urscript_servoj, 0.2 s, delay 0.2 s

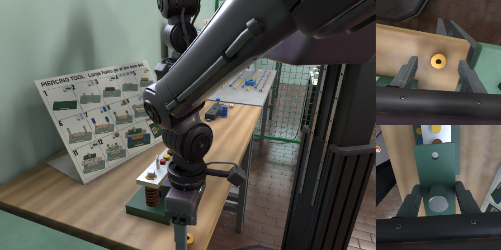R joints 102 24 -114 127 -68 -3 131, 317 -68 171, 0 0 -100, 85 -52 0, 52. L joints 82 43 -124 112 -55 -19 128, 348 180 30, 0 0 -100, 46 89 0, 63. Torso joints 815. Base. Camera 422 571 427, -17 -90 -39, -98 19 0
servoj([1.7730, 0.4190, -1.9970, 2.2114, -1.1868, -0.0529, 2.2941]) # right
rq_move(135) # right
servoj([1.4324, 0.7495, -2.1568, 1.9557, -0.9532, -0.3387, 2.2265]) # left
rq_move(109) # left
set_torso([0.815])
set_base([0.000, 0.000, 0.0000])

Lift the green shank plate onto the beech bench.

servoj([1.7510, 0.7074, -2.1745, 2.4437, -1.1408, -0.2720, 2.1866]) # right
rq_move(158) # right
servoj([1.5742, 0.7487, -2.1883, 2.0333, -1.0036, -0.2604, 1.6839]) # left
rq_move(88) # left
set_torso([0.813])
set_base([0.000, 0.000, 0.0001])
